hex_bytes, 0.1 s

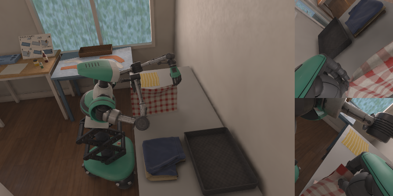R -162 940 1283, 0 100 0, -14 0 99, 0, tips 17 45 122, 21 58 126, 5 53 124, -13 51 122, -28 52 110. L 162 918 1326, 11 99 4, -16 -2 99, 0, tips 16 -45 121, 20 -58 126, 4 -54 125, -13 -51 122, -28 -52 109. Base. Camera 1173, -4 62 78, 100 6 0

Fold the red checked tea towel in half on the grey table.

80E8047A3800800800FFF8008008008008008008008008008008008008008008007F37FF79A7E67E280DFFB800800800800800800800800800800800800800800800800800800
